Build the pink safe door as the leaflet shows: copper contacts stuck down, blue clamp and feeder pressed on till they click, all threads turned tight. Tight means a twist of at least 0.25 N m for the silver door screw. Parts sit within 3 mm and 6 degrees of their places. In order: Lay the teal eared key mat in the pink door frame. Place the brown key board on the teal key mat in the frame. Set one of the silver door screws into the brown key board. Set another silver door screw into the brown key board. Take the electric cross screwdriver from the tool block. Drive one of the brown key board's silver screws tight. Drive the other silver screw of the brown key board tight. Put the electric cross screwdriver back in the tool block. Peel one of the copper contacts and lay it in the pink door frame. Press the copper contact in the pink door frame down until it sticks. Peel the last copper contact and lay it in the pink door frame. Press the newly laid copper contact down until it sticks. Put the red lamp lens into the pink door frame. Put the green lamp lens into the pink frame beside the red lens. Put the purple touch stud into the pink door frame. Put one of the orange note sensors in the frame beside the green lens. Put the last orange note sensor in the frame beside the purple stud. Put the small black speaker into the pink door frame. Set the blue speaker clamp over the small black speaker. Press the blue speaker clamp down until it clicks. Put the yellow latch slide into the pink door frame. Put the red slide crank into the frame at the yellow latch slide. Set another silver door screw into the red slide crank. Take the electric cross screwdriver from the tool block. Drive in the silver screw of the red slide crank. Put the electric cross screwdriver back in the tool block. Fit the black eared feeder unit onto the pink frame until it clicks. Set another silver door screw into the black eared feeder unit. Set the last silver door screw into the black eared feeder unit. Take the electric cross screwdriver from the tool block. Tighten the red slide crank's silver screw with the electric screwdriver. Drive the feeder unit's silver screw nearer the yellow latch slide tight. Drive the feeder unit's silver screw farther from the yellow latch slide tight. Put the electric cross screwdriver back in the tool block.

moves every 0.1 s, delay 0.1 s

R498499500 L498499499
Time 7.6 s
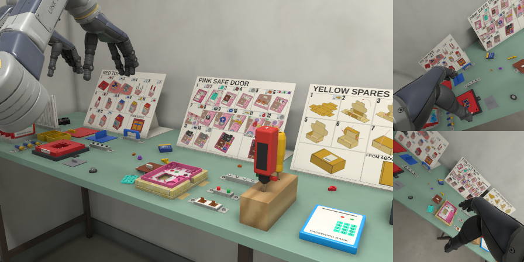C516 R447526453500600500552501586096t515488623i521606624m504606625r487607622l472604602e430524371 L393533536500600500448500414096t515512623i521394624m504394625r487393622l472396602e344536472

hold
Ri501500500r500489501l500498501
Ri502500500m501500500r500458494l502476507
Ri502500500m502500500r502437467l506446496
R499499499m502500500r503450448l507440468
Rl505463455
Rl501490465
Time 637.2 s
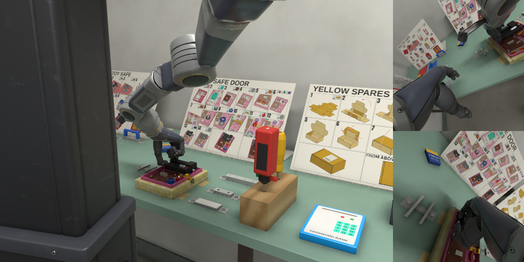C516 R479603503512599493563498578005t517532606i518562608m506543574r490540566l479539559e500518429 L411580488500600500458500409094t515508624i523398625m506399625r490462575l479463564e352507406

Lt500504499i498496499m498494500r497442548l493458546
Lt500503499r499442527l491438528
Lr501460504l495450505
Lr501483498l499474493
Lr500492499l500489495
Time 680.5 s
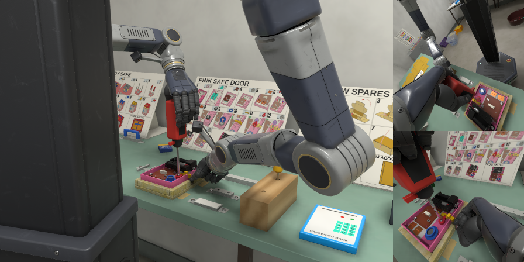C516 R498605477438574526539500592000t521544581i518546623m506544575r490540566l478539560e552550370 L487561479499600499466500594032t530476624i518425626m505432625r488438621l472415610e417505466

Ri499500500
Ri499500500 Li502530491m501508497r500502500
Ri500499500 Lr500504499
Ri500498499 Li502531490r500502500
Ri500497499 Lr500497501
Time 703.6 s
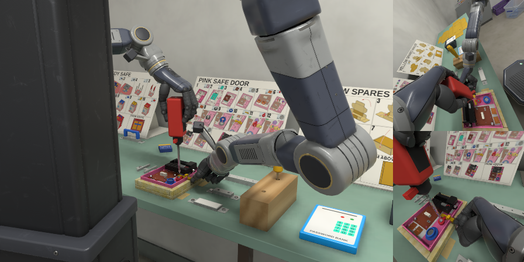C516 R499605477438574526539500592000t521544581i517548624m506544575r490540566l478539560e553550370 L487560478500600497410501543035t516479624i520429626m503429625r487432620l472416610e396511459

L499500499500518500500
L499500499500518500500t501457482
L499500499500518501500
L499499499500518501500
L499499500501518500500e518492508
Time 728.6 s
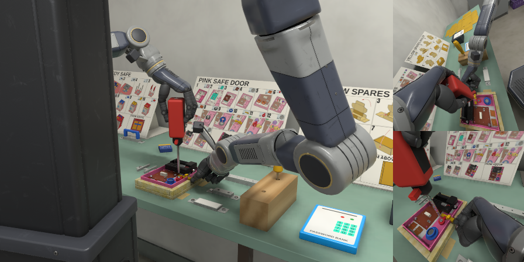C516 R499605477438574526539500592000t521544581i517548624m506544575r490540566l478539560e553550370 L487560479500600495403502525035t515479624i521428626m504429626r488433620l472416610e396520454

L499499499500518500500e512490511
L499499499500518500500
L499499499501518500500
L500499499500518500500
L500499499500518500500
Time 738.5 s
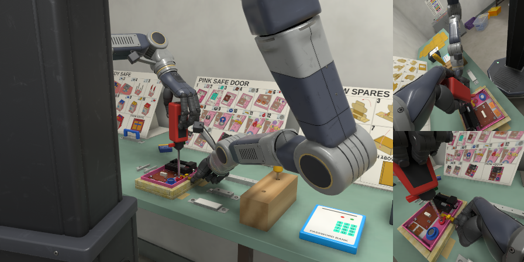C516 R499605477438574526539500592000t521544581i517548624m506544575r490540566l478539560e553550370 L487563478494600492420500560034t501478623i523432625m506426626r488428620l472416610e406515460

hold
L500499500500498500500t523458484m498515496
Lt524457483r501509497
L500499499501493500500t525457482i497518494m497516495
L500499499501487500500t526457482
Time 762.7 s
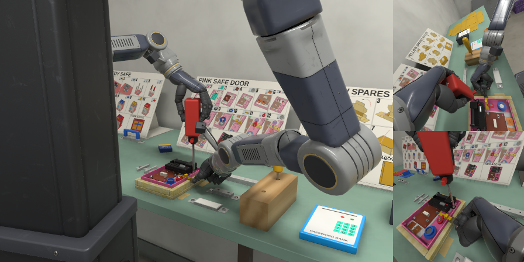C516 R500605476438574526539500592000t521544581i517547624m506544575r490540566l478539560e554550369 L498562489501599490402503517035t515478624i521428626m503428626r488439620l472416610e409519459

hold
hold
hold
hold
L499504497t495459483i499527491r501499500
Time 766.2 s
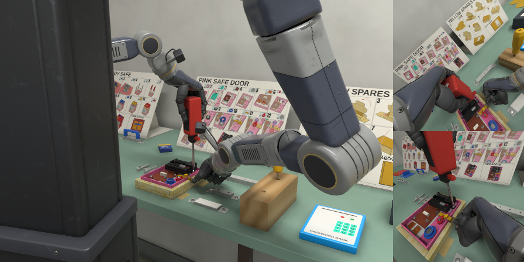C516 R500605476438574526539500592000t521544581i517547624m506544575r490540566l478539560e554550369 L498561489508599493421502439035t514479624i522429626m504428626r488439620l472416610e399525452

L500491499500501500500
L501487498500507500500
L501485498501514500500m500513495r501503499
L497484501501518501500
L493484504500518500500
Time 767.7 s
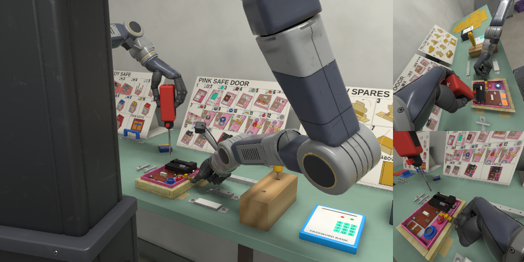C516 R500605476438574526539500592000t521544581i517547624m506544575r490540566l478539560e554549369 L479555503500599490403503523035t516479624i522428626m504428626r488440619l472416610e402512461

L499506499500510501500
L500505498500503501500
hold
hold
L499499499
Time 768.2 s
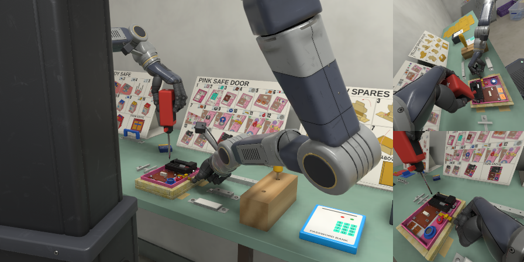C516 R500605476438574526539500592000t521544581i517547624m506544575r490540566l478539560e554549369 L479557503499599490404502529035t516479624i522428626m504428626r488440619l472416610e405512462

hold
hold
L500499498
L500500498
L500501498
L500502498
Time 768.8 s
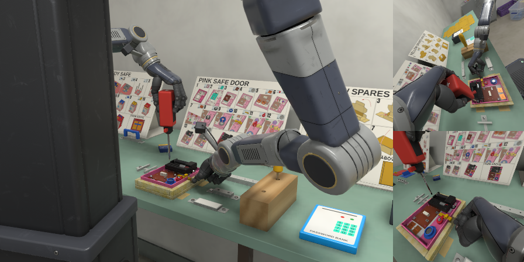C516 R500605476438574526539500592000t521544581i517547624m506544575r490540566l478539560e554549369 L479558503499599490404502529035t516479624i522428626m504428626r488440619l472416610e405513461

L499502497500501500500
L499502497
hold
L500499499
hold
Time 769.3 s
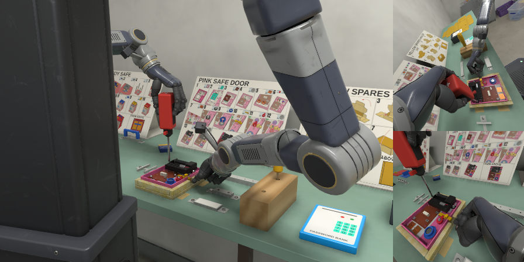C516 R500605476438574526539500592000t521544581i517547624m506544575r490540566l478539560e554549369 L479560503499599490405502530035t516479624i522428626m504428626r488440619l472416610e405513461

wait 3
L500498498
Lt502458483i498525491
hold
hold
L500499499
L501501500500499501500e503496503
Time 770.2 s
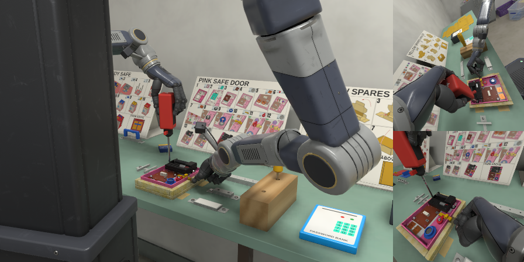C516 R500605476438574526539500592000t521544581i517547624m506544575r490540566l478539560e554549369 L479560502499599490405502530035t516479624i520428626m504428625r488440619l472416610e405513461

L500501500e502496502
L498499499500500500500e500498501
L498498497
L499498496
hold
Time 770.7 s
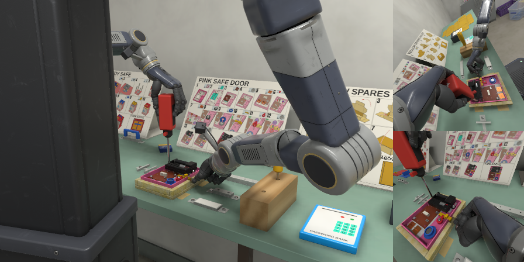C516 R500605476438574526539500592000t521544581i517547624m506544575r490540566l478539560e554550369 L479560502498599489404502529035t516479624i520428626m504428625r488440619l472416610e405513461

L501499497
L502499498
L502499500
L501499501
L500499501
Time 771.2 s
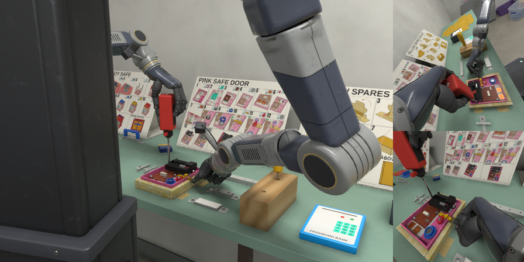C516 R500605476438574526539500592000t521544581i517547624m506544575r490540566l478539560e554549369 L479561502498599489404501529035t516479624i520428626m504428625r488440619l472416610e406513461

L498499500
hold
L498499497
Lt501458483i500525492
L500500497
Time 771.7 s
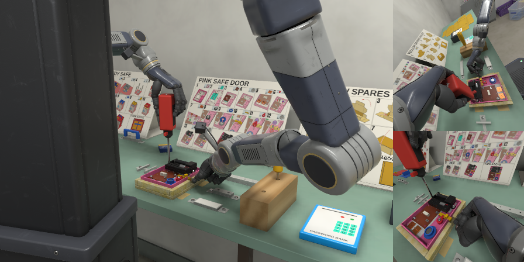C516 R500605476438574526539500592000t521544581i517547624m506544575r490540566l478539560e554549369 L479561502498599489404502529035t516479624i520428626m504428625r488440619l472416610e405513461

hold
L501501499
hold
L500502499
L499502499
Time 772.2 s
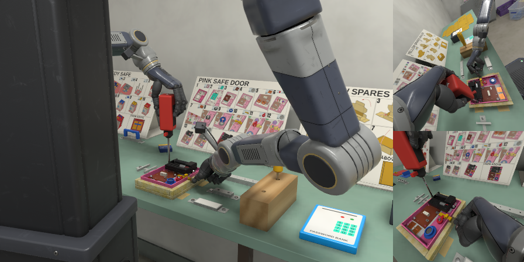C516 R500605476438574526539500592000t521544581i517547624m506544575r490540566l478539560e554549369 L479561502498599490404501529035t515479624i521428626m504428625r488440619l472416610e405513461

L499503499
L499505499
hold
L499506498
hold
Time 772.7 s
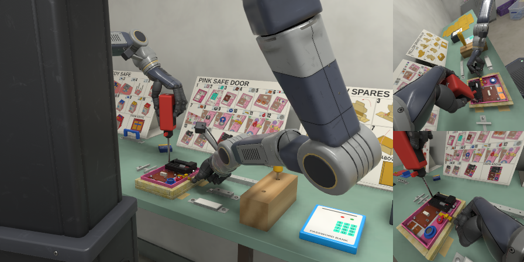C516 R500605476438574526539500592000t521544581i517547624m506544575r490540566l478539560e554549369 L479561502499599490404502529035t515479624i521428626m504428625r488440619l472416610e406513461

Lr501504498
hold
hold
hold
hold
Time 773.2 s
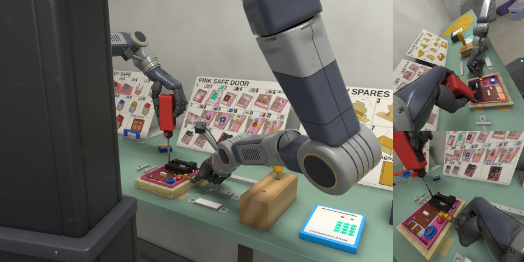C516 R500605476438574526539500592000t521544581i517547624m506544575r490540566l478539560e554549369 L479561502498599490404502529035t515479624i521428626m504428625r488440619l472416610e406513461

hold
L499505499
hold
hold
L499505498
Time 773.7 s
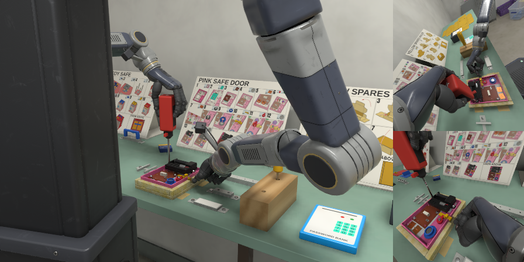C516 R500605476438574526539500592000t521544581i517547624m506544575r490540566l478539560e554549369 L479562502498599490404502529035t515479624i521428626m504428625r488440619l472416610e406513461

hold
L499505499
hold
hold
hold
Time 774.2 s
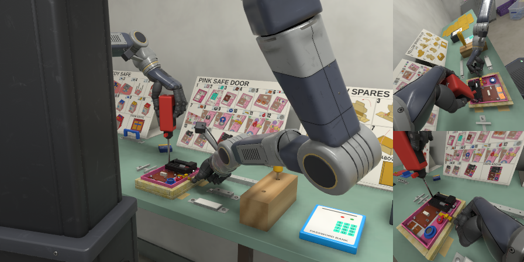C516 R500605476438574526539500592000t521544581i517547624m506544575r490540566l478539560e554549369 L479562502498599490404502529035t515479624i521428626m504428625r488440619l472416610e406513461

L499505498
hold
hold
hold
hold
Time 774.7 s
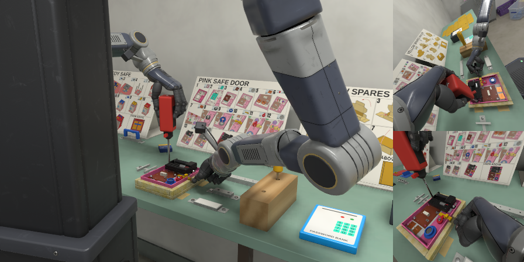C516 R500605476438574526539500592000t521544581i517547624m506544575r490540566l478539560e554549369 L479562502498599490404501529035t515479624i521428626m504428625r488440619l472416610e406513461

hold
hold
hold
hold
hold
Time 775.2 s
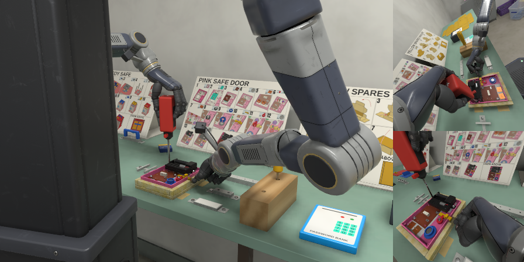C516 R500605476438574526539500592000t521544581i517547624m506544575r490540566l478539560e554549369 L479562502498599489404501529035t517479624i521428626m504428625r488441618l472416610e406514461

L499504498
Lt494459483i500528491r501499501
L500504497t489460484i500530491m501511497r500495502
Lt485461483i501531490r500491503
hold
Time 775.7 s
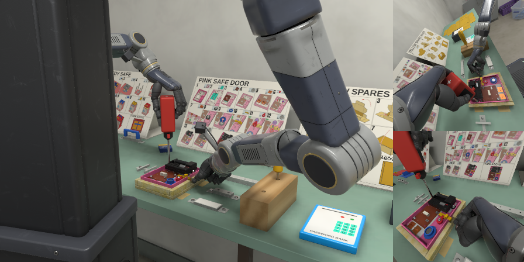C516 R500605476438574526539500592000t521544581i517547624m506544575r490540566l478539560e554549369 L479562503499599489404502527032t527475624i517425625m503430625r488446617l472416610e405514461

Lt484462483
L500504497
Lr500493503
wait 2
L499503497500500501500
L499502497500496501500t484461482r501492504
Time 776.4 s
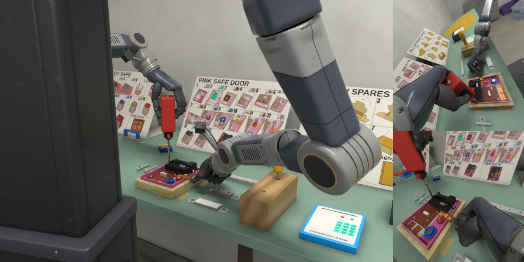C516 R500605476438574526539500592000t521544581i517547624m506544575r490540566l478539560e554549369 L479562503499599489403502525033t526475624i517425625m503430625r488445617l472416610e405514460

L499500498500493501500
L499499498500491501500
L499498498500491500500
L499496498500491500500t487461482m501513495r501495502e492500497
L500496499499490500500m501514495r501497501
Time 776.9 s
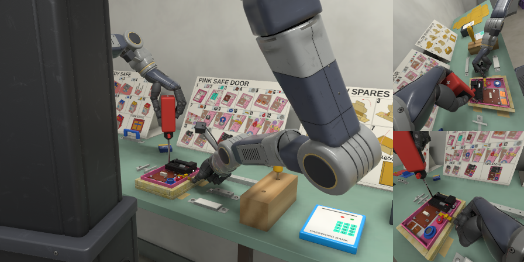C516 R500605476438574526539500592000t521544581i517547624m506544575r490540566l478539560e554549369 L479562502501599490400502506035t519476624i519425626m503427626r488441619l472416610e399517457

L500496499500489500500t489461483i501531491r501500500
L500496498500489500500
L500496498500489500500i501529491r502504499
L500496499500489500500
L500497499500489500500
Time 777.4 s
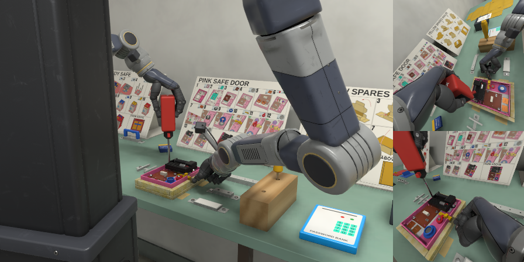C516 R500605476438574526539500592000t521544581i517547624m506544575r490540566l478539560e554549369 L479561502503599490402501481035t510478624i523428626m504427626r488437620l472416610e395519454

L499497499500489500500t498460483i498525492r502506498
L499498498500489500500e494500497
L500498498500488500500t503459483i497523492
L500497499500488500500
L500497498500488500500t508459484i498521493
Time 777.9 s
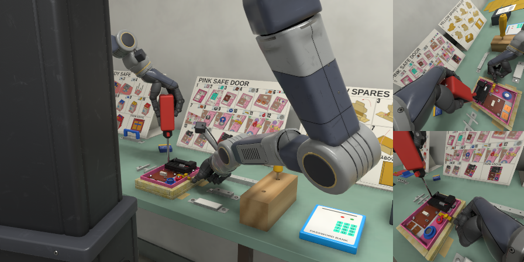C516 R500605476438574526539500592000t521544581i517547624m506544575r490540566l478539560e554549369 L479561502505599491408501461035t505478623i522431625m505427626r488436621l472416610e391521451

L499497499500488500500
L500498499500492500500t510458484r502508497
L500499499500495500500
Lt510458483
hold
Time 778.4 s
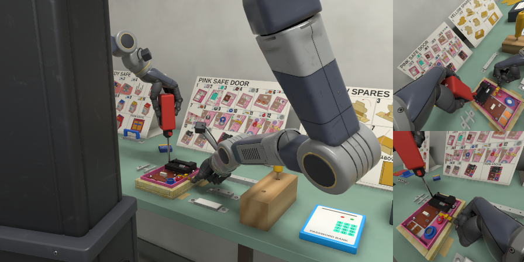C516 R500605476438574526539500592000t521544581i517547624m506544575r490540566l478539560e554549369 L479561503507599492414501448035t509479624i522430626m505427626r488437620l472416610e390522450

L500498498t510458483i498522493r502506498
hold
hold
Re496503499 Lt506458483i498525492r501505498
R500499499e489506495
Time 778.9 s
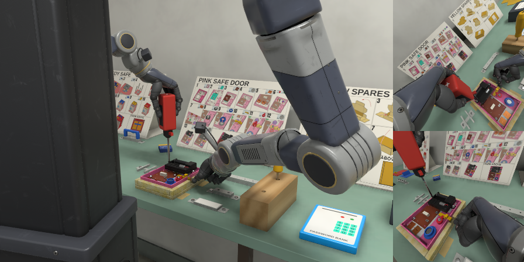C516 R500605476438574526539500592000t521544581i517547624m506544575r490540566l478539560e553550369 L479561502507599492414501449035t514479624i522428626m505427626r489438620l472416610e390522450

Re484506493
Re482506493
Re482506493
Re481506493 Lt506458483
Re479505494
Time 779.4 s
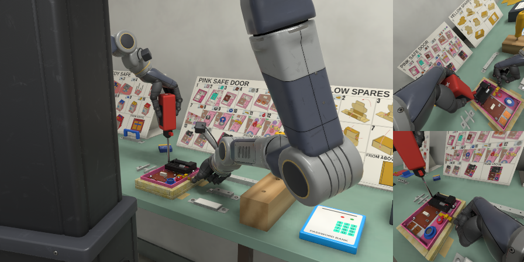C516 R500605476438574526539500592000t521544581i517547624m506544575r490540566l478539560e543553364 L479561502507599492414501449035t515479624i522428626m504428625r489439619l472416610e390522450

Re478505494
Re477505495
Re477504496
Re480502497
R500495497
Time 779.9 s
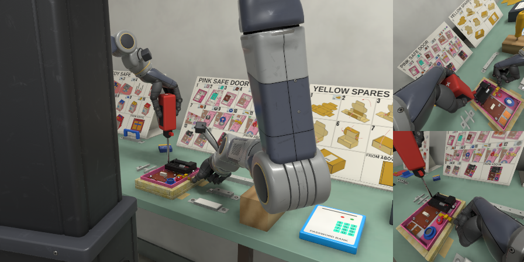C516 R500605476438574526539500592000t521544581i517547624m506544575r490540566l478539560e532555362 L479561502507599492414501449035t516479624i522428626m504428625r489440619l472416610e390522450

R501490497
R503484497
R503478495
R503470493 L500495499
R503463491 L500490499
